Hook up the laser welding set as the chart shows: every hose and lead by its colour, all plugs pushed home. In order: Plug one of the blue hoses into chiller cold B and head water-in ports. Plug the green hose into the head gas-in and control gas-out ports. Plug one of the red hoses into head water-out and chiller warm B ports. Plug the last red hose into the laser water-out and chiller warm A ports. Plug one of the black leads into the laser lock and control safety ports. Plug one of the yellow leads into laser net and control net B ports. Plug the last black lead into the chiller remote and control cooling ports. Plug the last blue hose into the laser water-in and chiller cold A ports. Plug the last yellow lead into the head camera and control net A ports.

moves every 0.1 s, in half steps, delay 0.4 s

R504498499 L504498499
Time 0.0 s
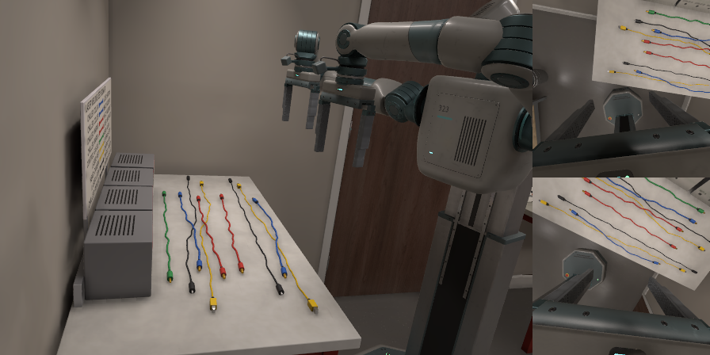C518 R531559596500600500448500585128e553521672 L547559486500600500447500585128e602491421

hold
L504500499
Re500494502 Le494498501
Re502488502 Le494494499
R504500499e503484504 Le494488499
Re505482503 Le491488497
Re505480505 Le491486497
Re505476505 Le489482498
Re507472505 Le489480498
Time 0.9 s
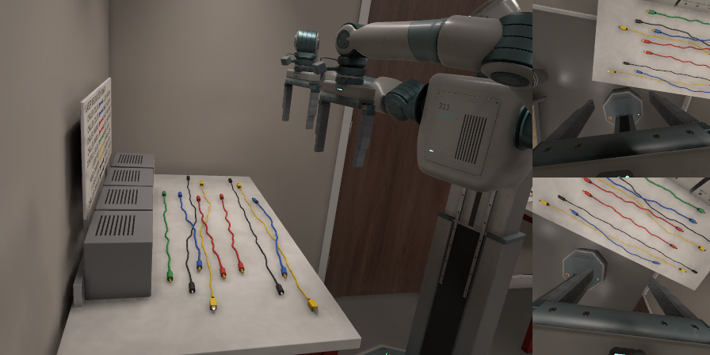C518 R531559596500600500448500585128e554520672 L547559486500600500447500585128e601490421

Re507468507 Le489478498
Re507466507 Le489478498
Re507466505 Le489478498
Re507464505 Le489480498
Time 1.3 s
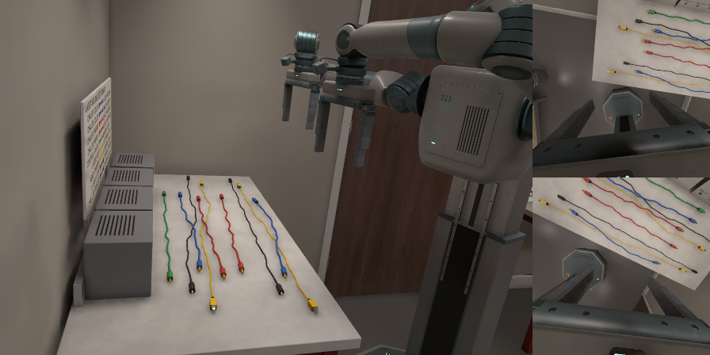C518 R531559596500600500448500585128e555517673 L547559486500600500447500585128e600487420

Re507462505 Le489478498
Re507458505 Le490478500
Re507460505 Le490478500
R504496499e507462503 Le492480499
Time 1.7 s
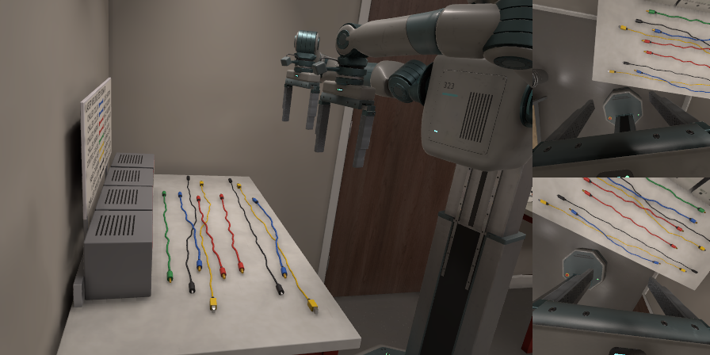C518 R531560596500600500448500585128e556511674 L547560486500600500447500585128e599483420

Re505464503 Le492482501
Re502466502 L504498499e492486501
Re502470502 Le494488501
Re500474500 Le494490501
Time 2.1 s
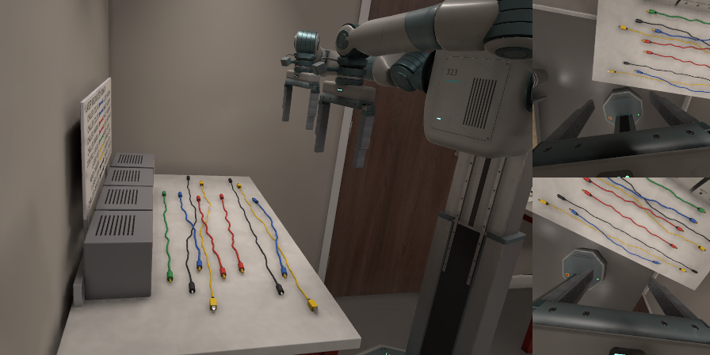C518 R531560596501600500448500585128e558505675 L546559486500600500447500585128e598479419

R504496499 L504496499
hold
hold
hold
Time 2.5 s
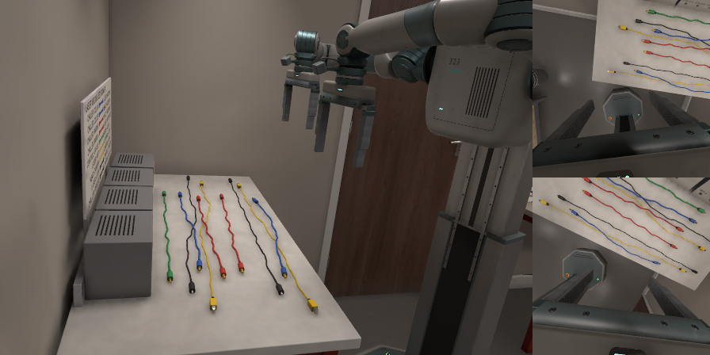C518 R531559596501600500448500585128e558500676 L547559486500600500447500585128e597477419

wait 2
R504498497500502500500
R505498495498504498500
R507500493498508498500
R508500489497512496500
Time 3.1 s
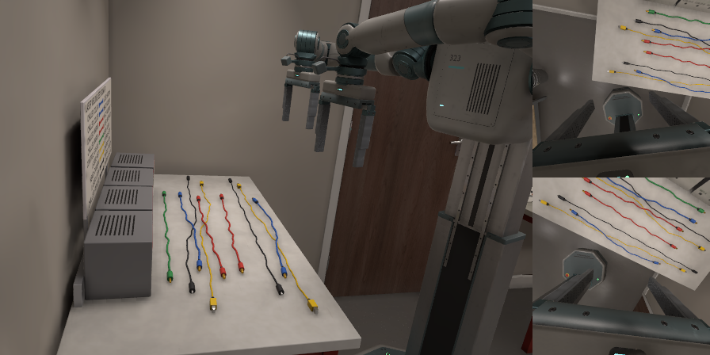C518 R531559596500600500448500585128e558499676 L547559486500600500447500585128e597476419

R510502486497514496500
R512502484495518495500
R513502480493520493500
R515502477492524491500
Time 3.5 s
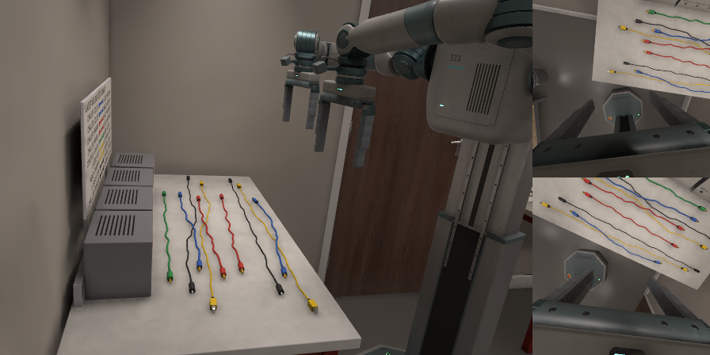C518 R531560595501600499451501587128e558499676 L547559486500600500447500585128e597476419

R516504473492528489500
R518504471492532489500
R519506469492534487500
R521504464492538485500
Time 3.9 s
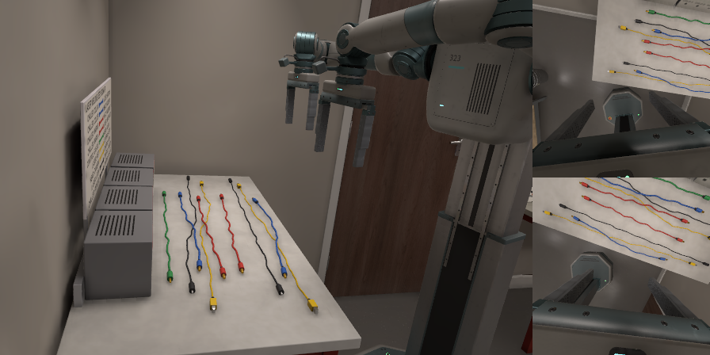C518 R533560592505600496461506592128e557498675 L547559486500600500447500585128e597476419

R522504462493540483500
R524504458493544481500
R525506455493548479500
R525504451492552477500
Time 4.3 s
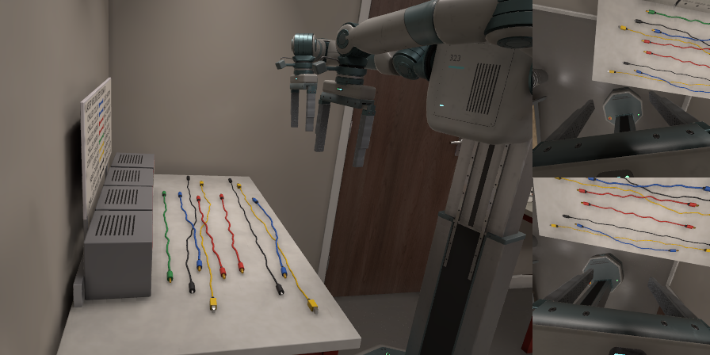C518 R535562587510599490479512597128e556497674 L547559486500600500447500585128e597476419

R524504449494554473500
R526502447495558470500
R526502445495560468500
R525502441497562466500
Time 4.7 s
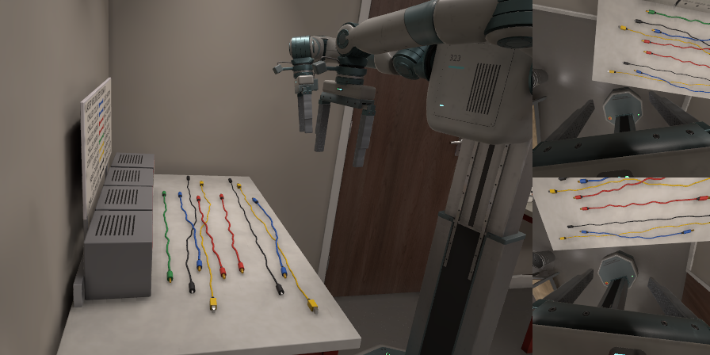C518 R538563580518597483507516598128e554494672 L547559486500600500447500585128e597476419

R524500437498566464500e477494481 Le496502503
R524500435499568460500
R524500433501572457500
R521500430502574453500
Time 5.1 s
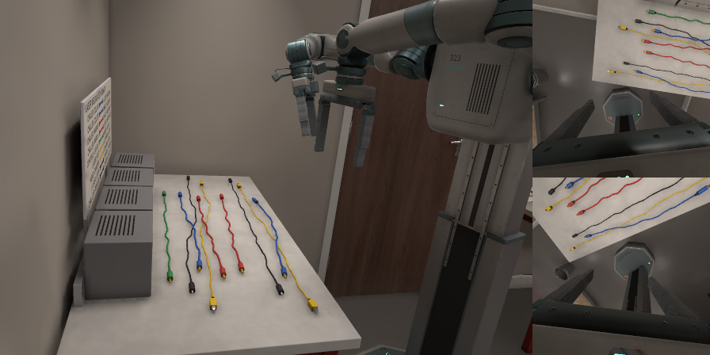C518 R542564571527592473541514590128e551492670 L547559486500600500447500585128e597476419

R519498428506574450500
R516498426507576446500
R512498427509578444500e471506474
R508498426511578442500e471512474
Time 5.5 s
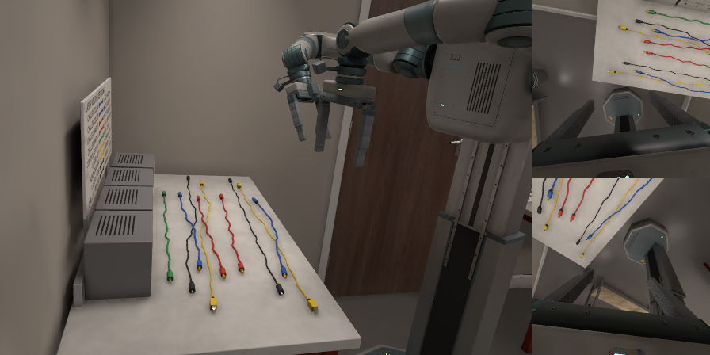C518 R545564561535585461574500567128e547491667 L547559486500600500447500585128e597476419

R506500426512578437500e471516472
R504502424514580435500e471514470
R498504425515580431500e471516474
R494504424517580428500e471518470
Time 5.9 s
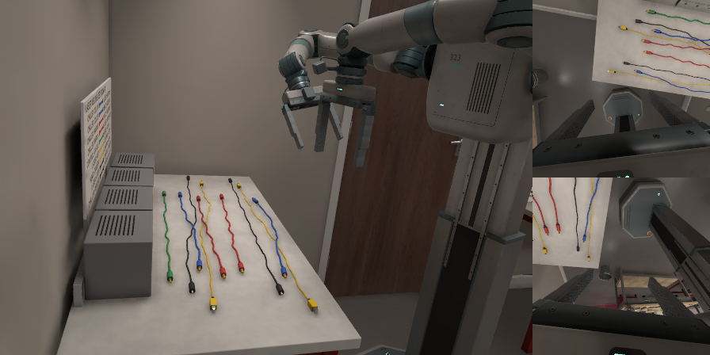C518 R547564549541576449591471529128e542491663 L547559486500600500447500585128e597476419

R489506423516582424500e474522468
R483508420516582422500e472528466 Le498502502
R474508413513584419500e472532466
R464506405511586415500e469538458
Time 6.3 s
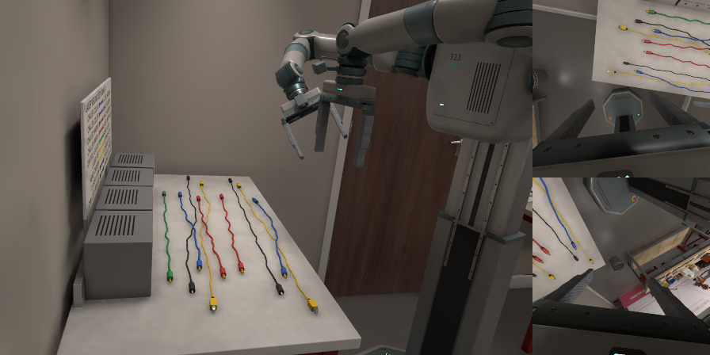C518 R547565537542565437576437487128e538493658 L547559486500600500447500585128e597476419

R450506395506590412500e468548455
R439508388504592410500e468556451
R429512390499594409500e469562446
R422518397497596405500e475574447
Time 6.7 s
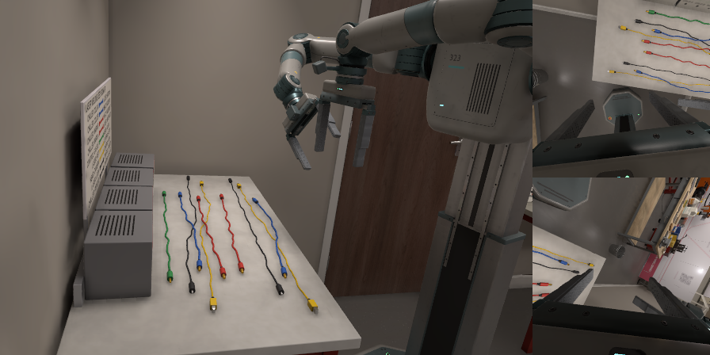C518 R543567523536553423527415455128e533498652 L547559486500600500447500585128e597476419

R416526408495596406500e479578447
R416530420489594411500e485584448
R414528433487588421500e489584447
R418518442485582434500e494582448
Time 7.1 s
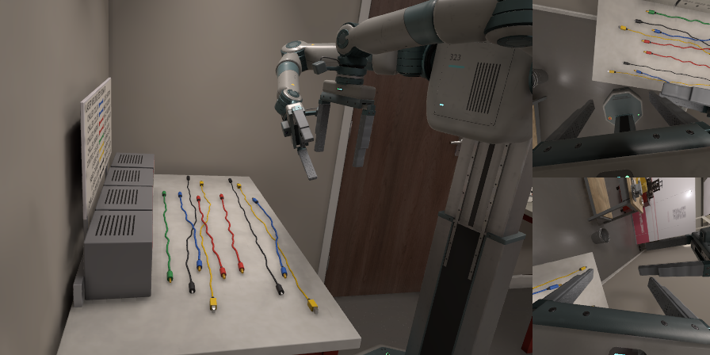C518 R532569505516540410459420457128e528507644 L547559486500600500447500585128e597476419

R421506450483576446500
R427498461485572456500
R433496472486568464500
R441498483488566465500e502568449
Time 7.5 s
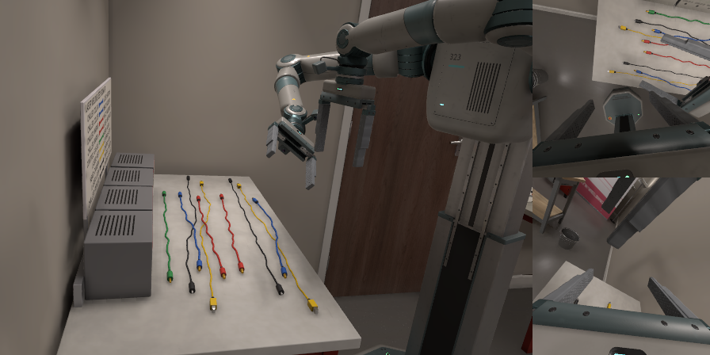C518 R518573493487533407414450494128e526519635 L547559486500600500447500585128e597476419

R449506496491562467500e508570448
R457514507493562467500e510570452
R464522518495560466500e513566455
R474528527497558466500e515564455
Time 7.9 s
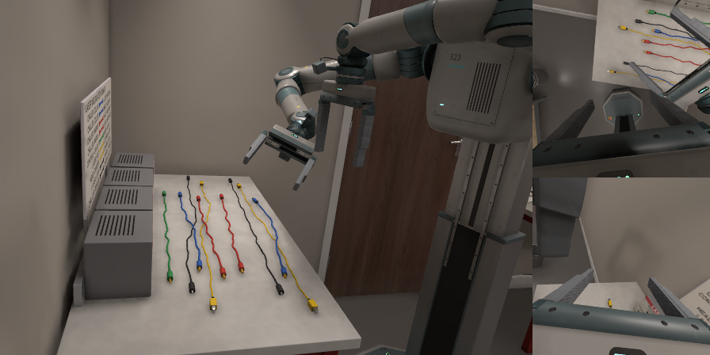C518 R506573488460532414409473532128e525530627 L547559486500600500447500585128e597476419

R485534535498556466500e518562459
R495540541501554467500e520562460
R503544546503550467500e522560462
R510546549505548467500e523556466
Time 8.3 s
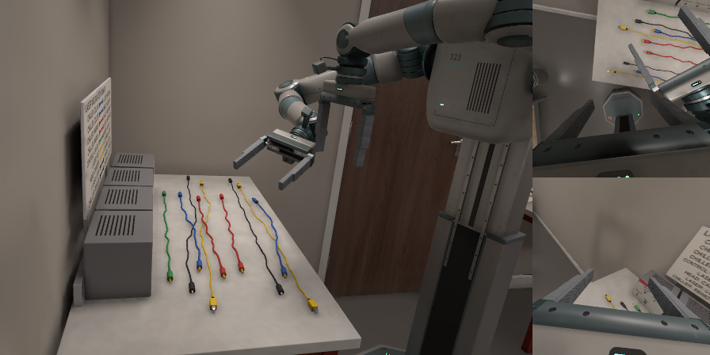C518 R499577490440540430422492562128e527541621 L547559486500600500447500585128e597476419

R519546552505546469500e525554466
R525544555507544468500e525550468
R531544556507542470500e525548470
R533540553508540472500e526546471
